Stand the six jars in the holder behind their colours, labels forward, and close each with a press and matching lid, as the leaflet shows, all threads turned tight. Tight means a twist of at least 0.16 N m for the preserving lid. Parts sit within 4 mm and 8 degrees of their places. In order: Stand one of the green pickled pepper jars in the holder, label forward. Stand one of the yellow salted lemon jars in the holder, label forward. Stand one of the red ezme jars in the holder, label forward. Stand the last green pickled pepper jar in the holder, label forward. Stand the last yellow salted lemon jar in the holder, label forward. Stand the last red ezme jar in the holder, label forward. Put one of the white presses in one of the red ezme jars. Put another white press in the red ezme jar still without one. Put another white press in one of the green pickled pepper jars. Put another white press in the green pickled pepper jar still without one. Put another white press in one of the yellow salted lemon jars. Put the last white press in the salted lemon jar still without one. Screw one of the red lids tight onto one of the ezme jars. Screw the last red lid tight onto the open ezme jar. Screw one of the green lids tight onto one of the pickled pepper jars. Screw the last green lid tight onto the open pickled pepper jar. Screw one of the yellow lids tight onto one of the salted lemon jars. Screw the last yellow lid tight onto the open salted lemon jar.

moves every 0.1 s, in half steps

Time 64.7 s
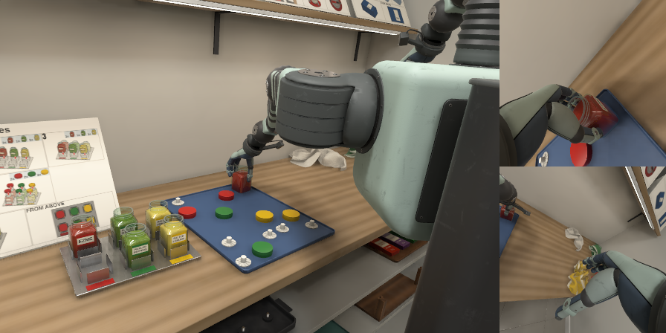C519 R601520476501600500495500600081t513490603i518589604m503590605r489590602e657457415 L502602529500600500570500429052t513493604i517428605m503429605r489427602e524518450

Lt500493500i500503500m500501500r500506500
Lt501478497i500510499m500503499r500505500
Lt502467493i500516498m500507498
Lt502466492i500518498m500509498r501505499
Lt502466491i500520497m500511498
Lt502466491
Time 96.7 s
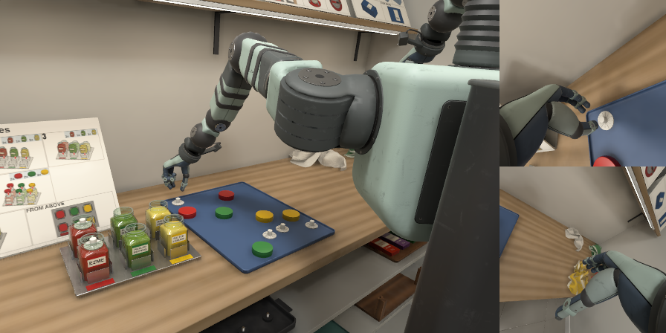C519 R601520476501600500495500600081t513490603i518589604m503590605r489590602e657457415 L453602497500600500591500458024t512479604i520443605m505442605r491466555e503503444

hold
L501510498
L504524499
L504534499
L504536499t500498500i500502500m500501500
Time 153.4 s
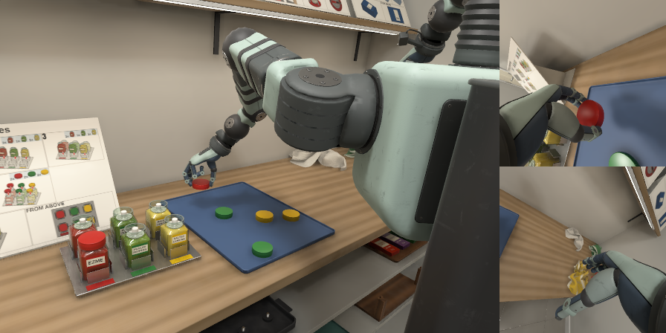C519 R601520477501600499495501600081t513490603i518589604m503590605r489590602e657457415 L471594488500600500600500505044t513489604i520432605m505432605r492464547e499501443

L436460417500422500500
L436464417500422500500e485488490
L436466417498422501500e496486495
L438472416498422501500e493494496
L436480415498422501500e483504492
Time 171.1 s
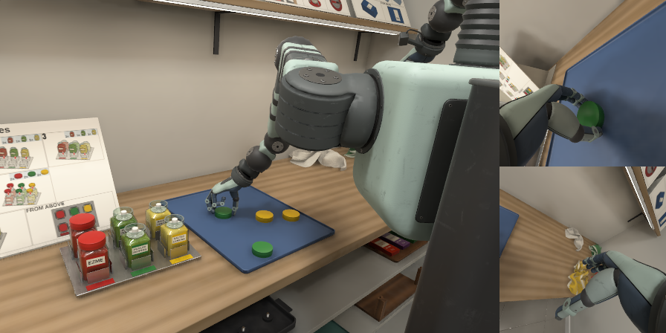C519 R601520477501600500495501600081t513490603i518589604m503590605r489590602e657457415 L490612482500600500597500477044t513491605i520434606m505434605r492466552e527503448

hold
L501498498t501481497r500500498
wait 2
Lr500499498
hold
L499488496500494500500
L498468494500486500500
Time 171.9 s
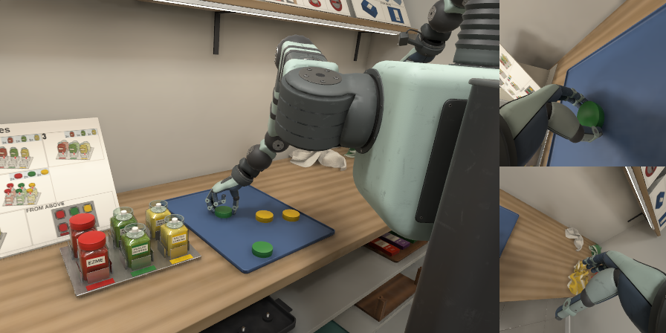C519 R601520477501600499495501600081t513490603i518589604m503590605r489590602e657457415 L490611482500600500598500480044t513491605i520434606m505433605r492465548e527502448

L491454484500470500500r500499499
L483448470500448500500
L474450460501430502500
L470456453499424502500
L466460447498422501500
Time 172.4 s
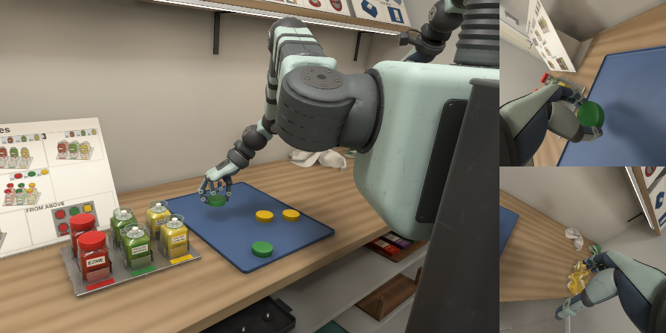C519 R601520476500600500495500600081t513490603i518589604m503590605r489590602e657457415 L484598472500600500594500535044t513491605i520434606m505433605r492464547e522494446

L465462446500422500500
L465462446500422500500
L465462446498424501500
L465462446498424501500t500482497m501510497
L465464444498424501500
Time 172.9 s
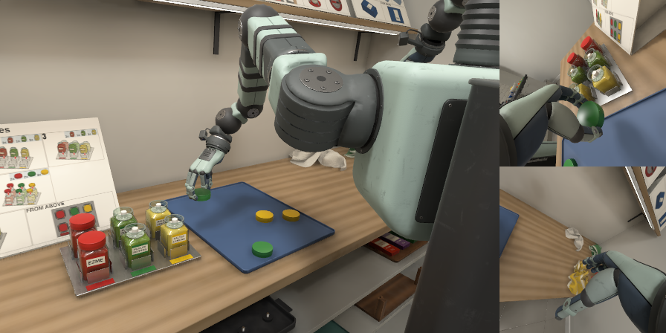C519 R601520477501600500495501600081t513490603i518589604m503590605r489590602e657457415 L475589458501600500547500589044t513491604i520434606m505434605r492464547e507490441

L464470442501422502500
L464480440501422502500
L463486438500424500500
L461488438500424500500
L461490438498424501500
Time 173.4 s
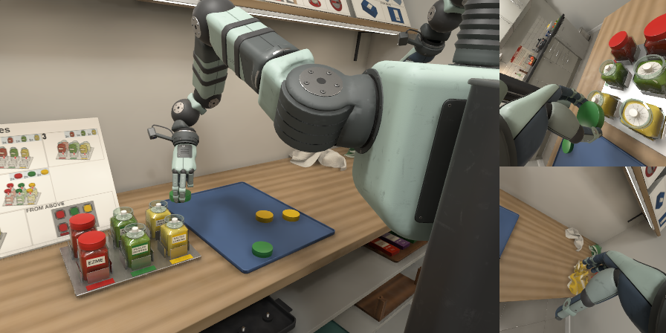C519 R601520476501600500495501600081t513490603i518589604m503590605r489590602e657457415 L464584442500600500476500597044t512491604i520434606m506434605r492464547e485488430

L463490436498422501500
L463490438500422500500
L463490438501424502500
L464490442501430502500
L470492448500438500500
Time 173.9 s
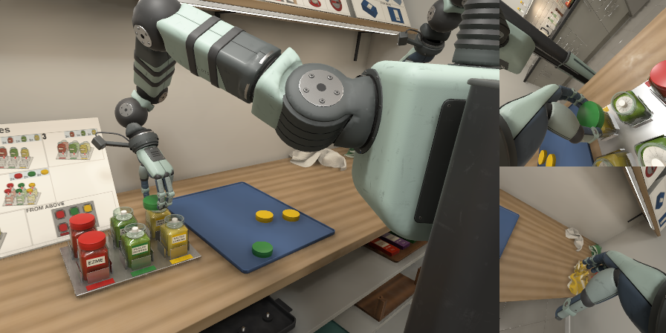C519 R601520476501600500495501600081t513490603i518589604m503590605r489590602e657457415 L454582426500600501419500559044t512491604i520434606m506434605r492464547e465492408

L478494459498450501500
L486496473498466501500
L496496485500482500500
L500496492t502481498
hold
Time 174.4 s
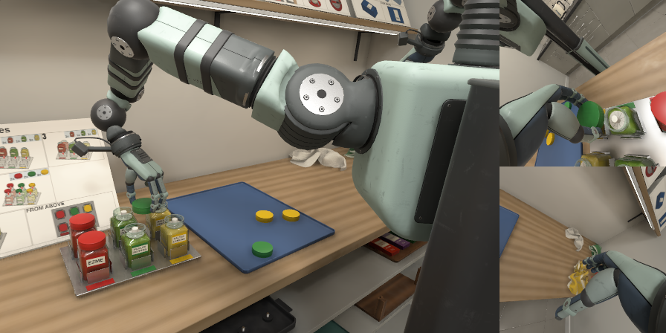C519 R601520477501600499495501600081t513490603i518589604m503590605r489590602e657457416 L451582421501600500408500539044t512491604i520434606m506434605r492464547e459495396

hold
hold
hold
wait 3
L500506492502498506500
L498516486503498512500e490506465
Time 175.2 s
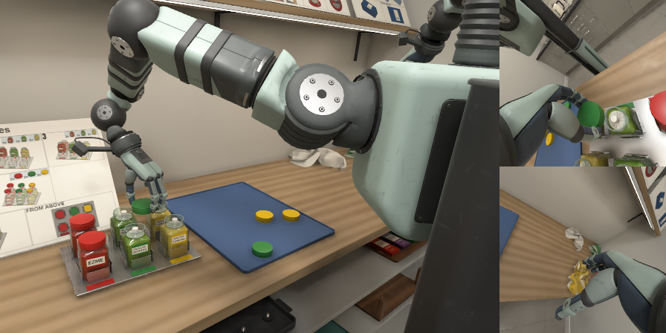C519 R601520477501600499495501600081t513490603i518589604m503590605r489590602e657457416 L451582421499600501408499539044t513491604i520434606m506434605r492464547e458495395

L496522480506500515500e490504457
L494522479507502517500e492500457
L497522482506500515500
L499522488505500511500
L498520494505500509500
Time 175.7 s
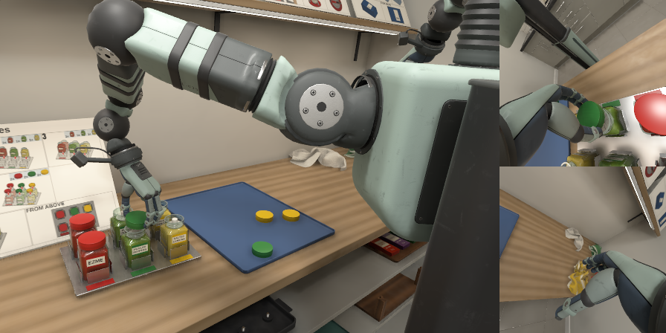C519 R601520476501600500495500600081t513490603i518589604m503590605r489590602e657457416 L449589417486599506409485539044t513491604i520434606m506434605r492464547e456497384

L498518499504500507500
L494510502501500502500
L492506502496500495500
L492504500494500485500
L494504500491500478500
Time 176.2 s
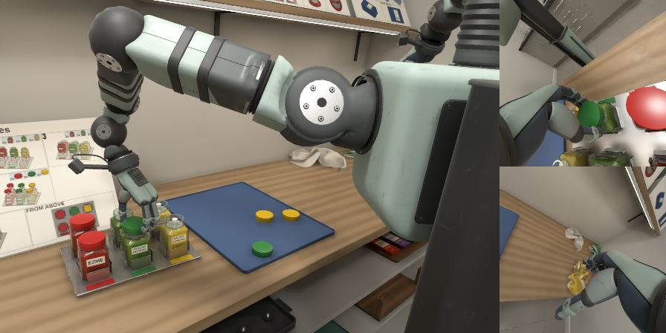C519 R601520476501600500495500600081t513490603i518589604m503590605r489590602e657457416 L447592417489599505409488539044t513491604i520434606m506434605r492464547e456500388

L498508501492500479500
L504514499494500487500
L505510496498500492500
hold
hold
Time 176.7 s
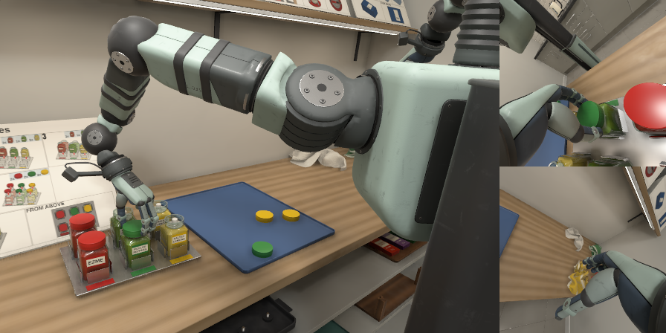C519 R601520476501600500495500600081t513490603i518589604m503590605r489590602e657457416 L447594418500600500408500539044t513492605i520435606m506434605r492464547e457502398

hold
L501504498500546500500
L501504498500592500500t502472494i499512497m499512497
L502504499498610501500t502470493i499513497m499514496
L502502499500610500500t502469493
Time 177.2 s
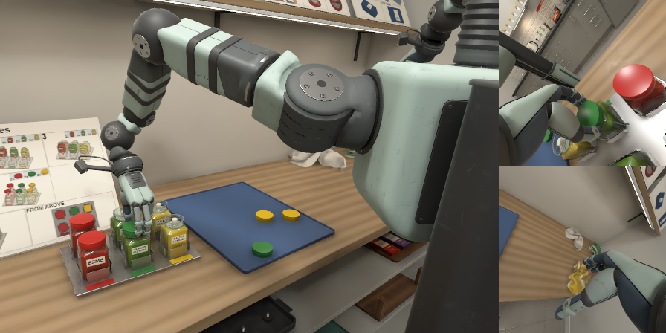C519 R601520477501600500495501600081t513490603i518589604m503590605r489590602e657457416 L446594418500600500440500580044t514491604i520434605m505434605r492464547e465497412

L501502498499612498500t501470493i499514497
L501502496499612498500
L501502496502612499500t500471493
L501502498502612499500
L502502499500612500500
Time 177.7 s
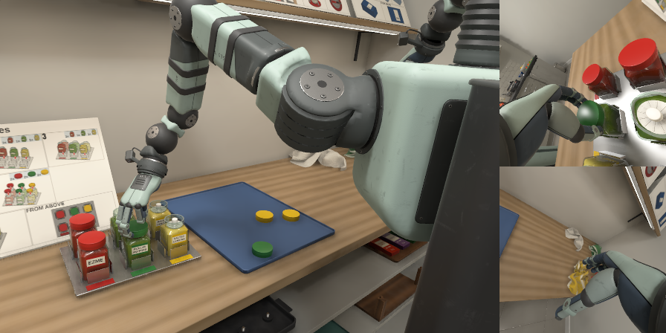C519 R601520476501600500495500600081t513490603i518589604m503590605r489590602e657457415 L446594418500600500538500593044t515491604i520434605m505434605r492464547e478486422

L502502499500612500500
L504502499499612498500t499470493i499514498m500514497
L504502499501612498500
L504502499502608499500
L506504498502602499500e483488472
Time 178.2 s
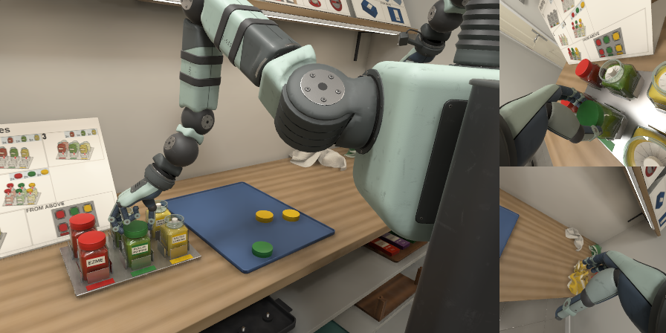C519 R601520477501600499495501600081t513490603i518589604m503590605r489590602e657457416 L446595419500600499599500516044t514490604i521434605m506433605r492464547e481480420

L506504498501590498500e488490479
L506502498501574498500e483494476
L506502498502566499500t501472494m499516496
L505502496502566499500
L505502496503568497500
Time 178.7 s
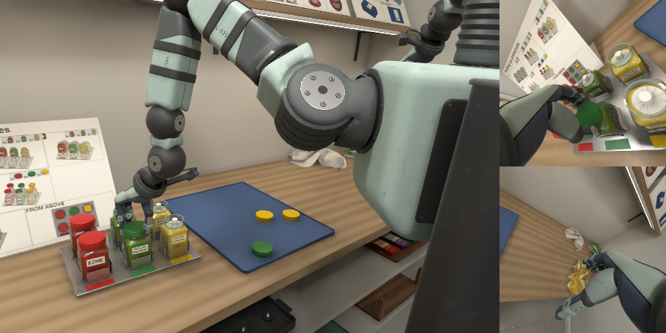C519 R601520477501600499495501600081t513490603i518589604m503590605r489590602e657457416 L446595419499600499585500448044t512490604i521434605m505433605r492464547e473478409

L505500496504572499500
L505500496502578499500
L505502496502592499500
L505502496501606498500
L505500496501610498500
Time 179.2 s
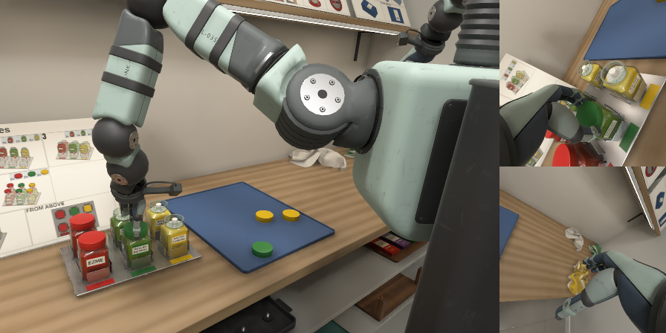C519 R601520476501600499495501600081t513490603i518589604m503590605r489590602e657457416 L447595419500600500522500402044t512490604i520434605m505433605r492464547e464484398

L505500494502612499500
L505502494502610499500t503471494
L505502494500610500500
L503500495500610500500
L503500495499610498500
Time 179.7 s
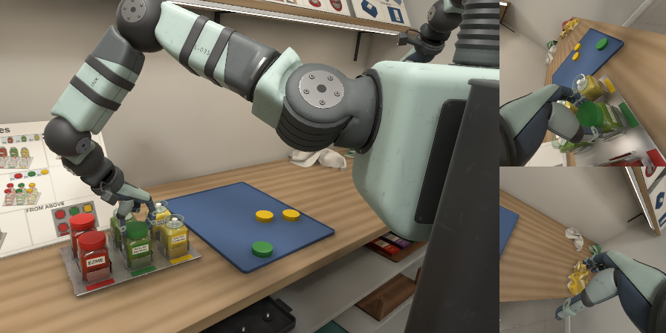C519 R601520477501600500495500600081t513490603i518589604m503590605r489590602e657457416 L447595418499600500428500431044t512491604i520435605m505434605r492464547e461493400

L502502493499610498500
L500502494500610500500
L501500496500610500500t504470493i498514497
L501502496499610498500
L503502495499610498500e556526592
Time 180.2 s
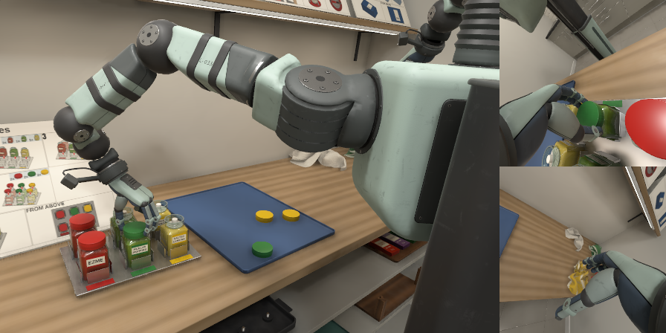C519 R601520477501600500495500600081t513490603i518589604m503590605r489590602e657457416 L447595418500600500403500526043t515491604i519435605m505435605r492464547e465502415

L503502495499594498500
L503502497499552498500t497470493i499513498m501513496
L503500495500516500500
Lt491470493
hold
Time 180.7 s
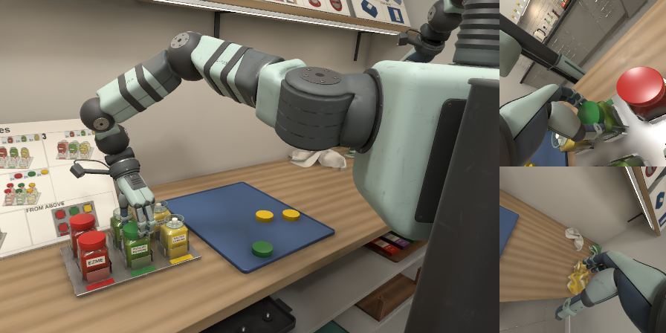C519 R601520476501600500495500600081t513490603i518589604m503590605r489590602e657457415 L447595418500600500423500564042t520491604i519435605m504436605r492464547e474505427

Lt495482498i500508499m501507498
L503498497t501497500i500501500m500502500
L503496497t502500500i500499500m500500501
Lt501500500i500499500m500499500
L501488498500498500500i500499500
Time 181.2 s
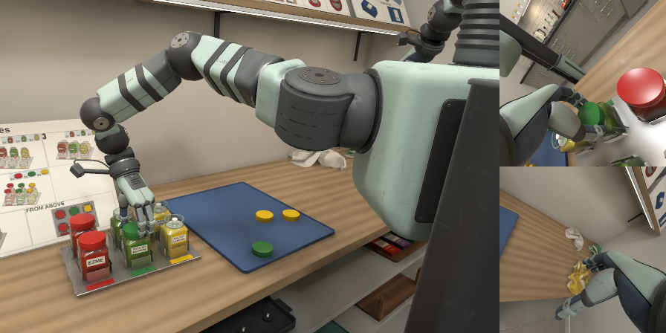C519 R601520477501600499495501600081t513490603i518589604m503590605r489590602e657457415 L447595418500600500423500564046t520494604i519434605m504435606r492464547e474505427

L502468501500492500500t501500500i500499500m500499499
L510456512500478500500t501503500i500496500m500496500
L519460528501454502500t497505500i500492500m501491500r500501503
L525474543501434502500t494505500i500491500m501490500r500502505
L530488552500424500500t494503500r500502506e468466439
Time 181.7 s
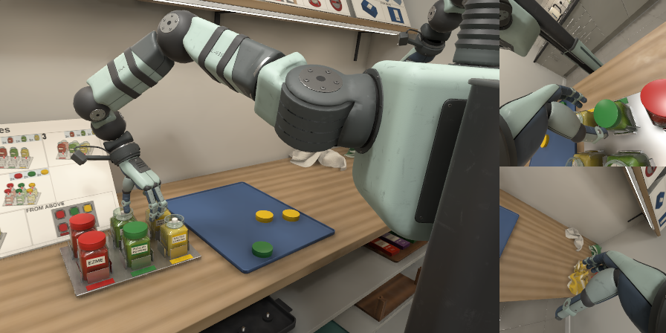C519 R601520476501600499495501600081t513490603i518589604m503590605r489590602e657457416 L450587423499600500407500537058t518498604i519427605m504426605r492465550e470496419

L534496553500422500500t495501500i501497500r500501505
L538498553500422500500t497500500
L542498552500422500500t498499500m501500500r500500502
L546498549501422502500
L546496545501424502500
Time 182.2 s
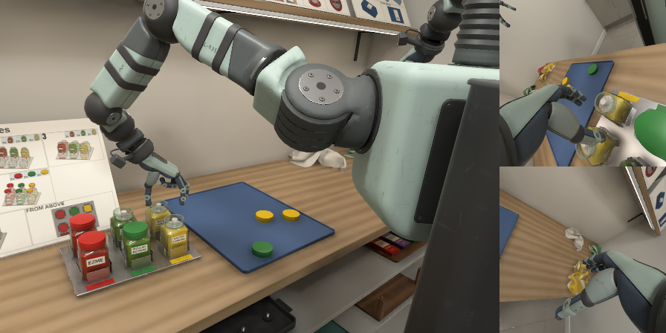C519 R601520477501600499495501600081t513490603i518589604m503590605r489590602e657457416 L460587438500600499406500465062t513498604i520424605m505424605r492466555e469487411

L549496540502424501500
L552498537502422499500
L555498532500422500500
L560498526501424502500
L564500519501424502500
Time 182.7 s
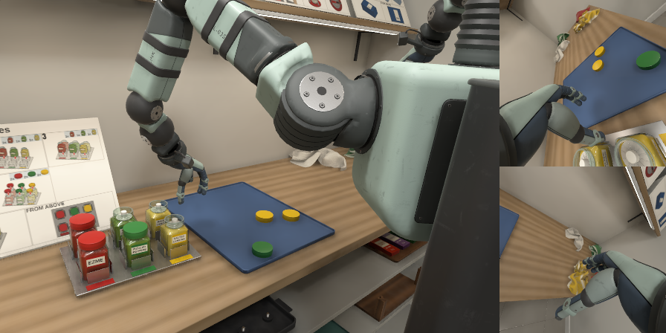C519 R601520476501600500495501600081t513490603i518589604m503590605r489590602e657457416 L474587448500600500453500412062t513498604i520424605m506424605r492466555e476476411

L564506511501422502500
L562512505501422502500
L558514498501428502500
L548514494500440500500
L541514492500448500500
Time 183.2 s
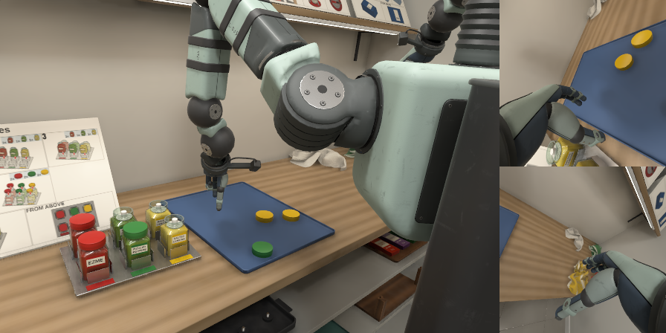C519 R601520476501600500495501600081t513490603i518589604m503590605r489590602e657457416 L489590449500600500518500402062t513498604i520424605m506424605r492466555e487474421

L537514491500452500500
L535512490500456500500
L532510489500458500500
L530510487501460502500
L530512487500460500500e658542527
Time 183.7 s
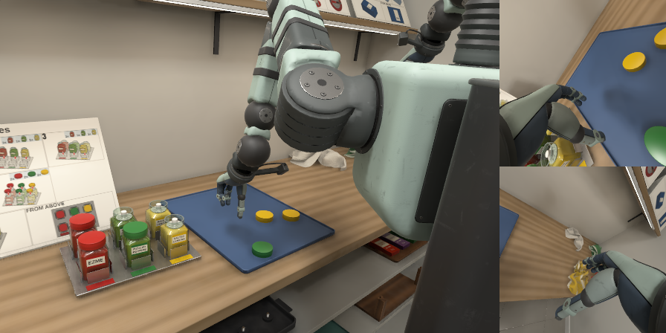C519 R601520477501600499495501600081t513490603i518589604m503590605r489590602e657457416 L498593447500600500555500416062t513498604i520424605m506424605r492466555e525479439

L533514484500454500500e623538508
L532514482501448502500e592528500
L534514480501442502500e558522498
L541518476501434502500e518514503
L548522471501428502500e484516511
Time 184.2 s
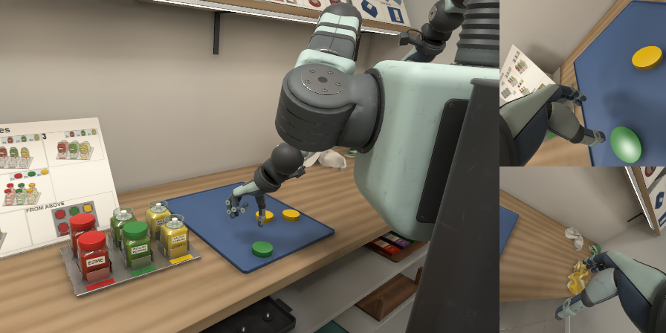C519 R601520476500600500495500600081t513490603i518589604m503590605r489590602e657457416 L508598442500600499588499452062t513498604i520424605m506424605r492466555e546486440

L544520473501432502500e467518516
L535516477501442502500e465520516
L524510483500458500500e478514511
L514506485500474500500e492508507
L508504491
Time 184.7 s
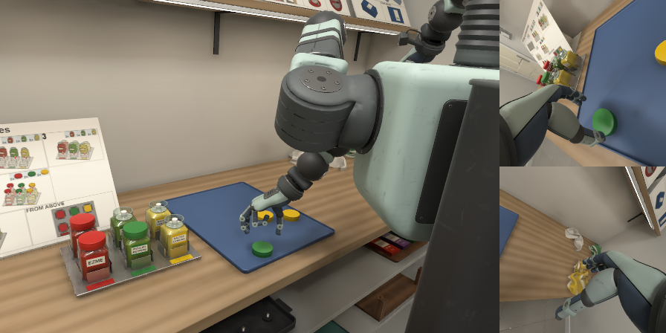C519 R601520477501600500495500600081t513490603i518589604m503590605r489590602e657457415 L517602437500600500600500497062t513498604i520424605m506424605r492466555e540490443

L503502495500498500500
L499500498
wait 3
L498500499
hold
L498500499
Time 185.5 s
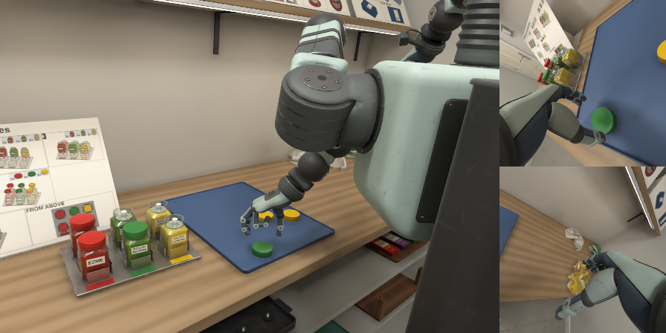C519 R601520477500600499495501600081t513490603i518589604m503590605r489590602e657457416 L517602437500600500600500498062t513498604i520424605m506424605r492466555e540491443

hold
hold
L499502498
L501514498
L501526498
L501538498e492544517
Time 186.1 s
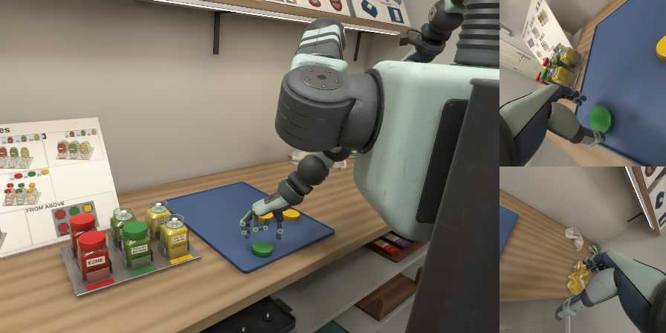C519 R601520476500600500495500600081t513490603i518589604m503590605r489590602e657457416 L517605437500600500600500498062t513498604i520424605m506424605r492466555e541494444

L501542498t500498500i500502500m500502500e480556518
L501534496t500495500i500505500m500505500
L499522498t500495500m500505500
L499510498t500495500i500505500m500505500
Lt500495500i500505500m500505500
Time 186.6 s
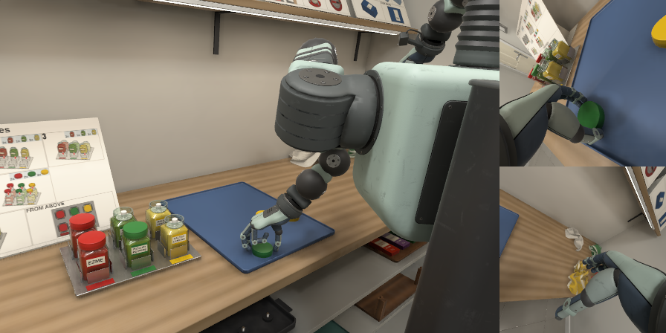C519 R601520477501600500495501600081t513490603i518589604m503590605r489590602e657458415 L517613437500600500600500498051t513493604i520429605m506429605r492466555e539503447

Lt500495500i500505500m500505500
Lt499500500i500505500m500505500
Lt500497500i500501500m500501500
Lt501489499i499503499m500503499r500500499
Lt501482498i499506499m500505499r500500497
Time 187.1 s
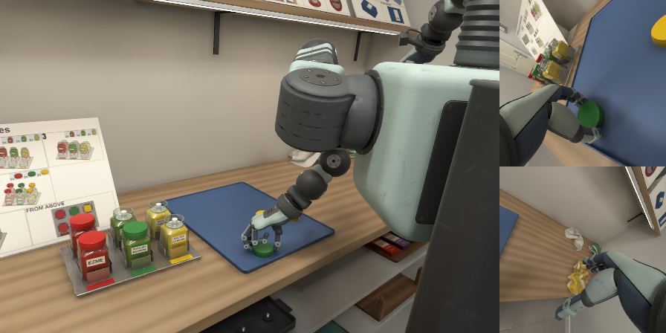C519 R601520477500600500495501600081t513490603i518589604m503590605r489590602e657458415 L517613437500600500600500498046t513491604i520433605m506432605r492466555e539503447

Lt501481497i499508499m499507498
Lt501482497i499510499m499510498r500500498
Lr500500498
Lr500500498
L499500498r500500498
L499496498500498500500
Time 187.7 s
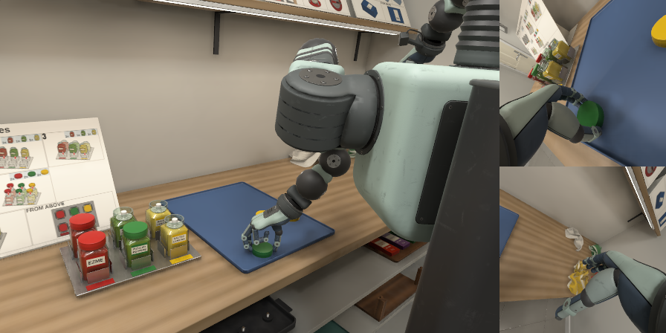C519 R601520477500600500495501600081t513490603i518589604m503590605r489590602e657458415 L517613437500600500600500498044t513490604i520433605m505432605r492466550e539503447

L495476497500492500500r500500498
L489456499500482500500
L471446500500460500500
L450442500500436500500r500499499
L434446503500424500500
